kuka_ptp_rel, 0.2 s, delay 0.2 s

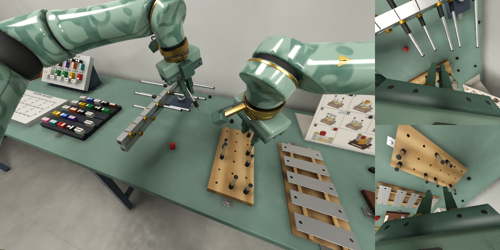R joints 129 20 -101 110 -122 106 -77, 507 -64 158, 32 -13 -94, 72 68 15, 28. L joints 124 37 -91 96 -113 98 -99, 588 137 212, 27 -17 -95, 72 -61 32, 9. Torso joints 195. Base. Head 17 43. Camera 212 24 432, 70 22 -68, 29 -96 0

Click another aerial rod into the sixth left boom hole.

R: PTP_REL {A1 -0.58, A2 -8.10, A3 -4.41, A4 -4.21, A5 -2.14, A6 1.68, A7 0.50}
L: PTP_REL {A1 -3.85, A2 8.52, A3 3.86, A4 0.78, A5 6.70, A6 -2.81, A7 -2.81}
L: GRIP(0.0)
